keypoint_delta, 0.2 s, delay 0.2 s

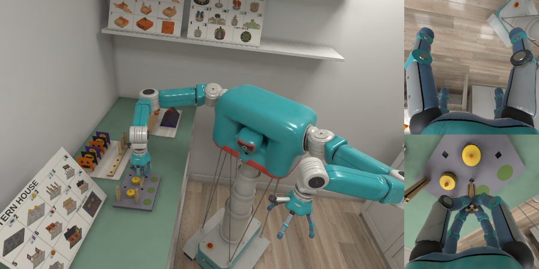R -194 815 816, 0 100 -1, 100 0 -6, 7, tips 0 -10 122, 10 0 123, 0 11 122, -10 0 122. L 351 669 504, 0 100 0, -76 0 65, 126, tips 0 73 123, 73 0 123, 0 -73 123, -73 0 123. Base. Camera 934, 6 58 82, 100 -10 0

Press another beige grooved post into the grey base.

R499509499508499504494500504t500527478i462500462m500463466r537500464 L500500500 B500500500
